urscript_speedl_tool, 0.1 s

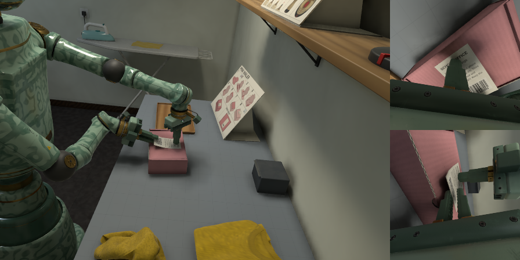R -101 603 952, 93 34 14, 34 -94 4, 10. L -10 612 968, 0 100 0, -67 0 -74, 0. Base. Camera 695, 6 49 87, 99 -11 0

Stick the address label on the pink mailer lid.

speedl(in_tool([-0.001, -0.006, -0.031, 0.00, 0.00, 0.00]), a=5) # right
rq_move(220) # right
speedl(in_tool([0.000, 0.000, 0.000, 0.00, 0.00, 0.00]), a=5) # left
rq_move(255) # left
set_base([0.000, 0.000, 0.00])
